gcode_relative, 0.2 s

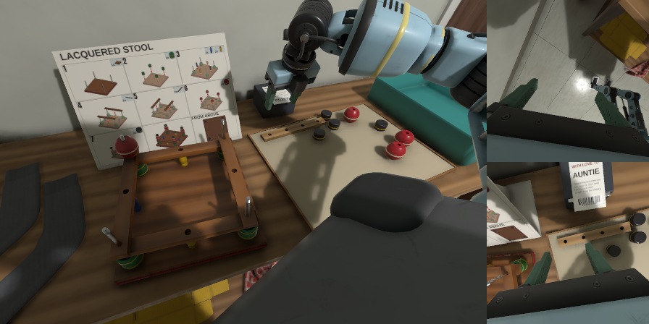R 536 -459 144, 29 -10 -95, -30 -95 0, 65. L 303 548 156, 0 0 -100, 0 -100 0, 110. Base. Head -39 47. Camera 191 -50 468, 53 -43 -73, -63 -78 0

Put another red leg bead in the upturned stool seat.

T1 G91 G1 X-14.7 Y-45.0 Z-8.8 A0.1 B-0.1 C-0.3 S65.1
